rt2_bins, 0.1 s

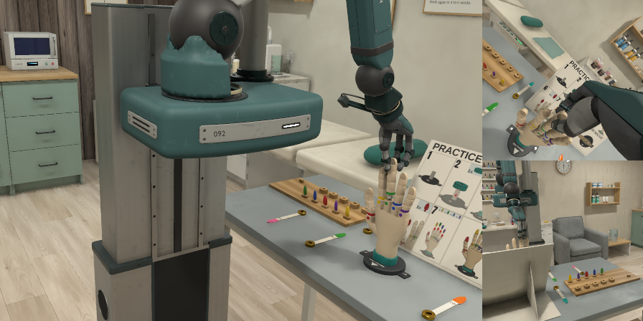R 50 504 251, 2 0 -100, -2 100 0, 12, tips 15 33 124, 20 60 126, 3 59 125. Base. Camera 732 -377 587, -79 53 -31, 55 84 5

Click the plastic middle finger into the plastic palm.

0 128 128 126 128 128 128 255 128 128 128 128 128 128 128 128 128 128 128 128
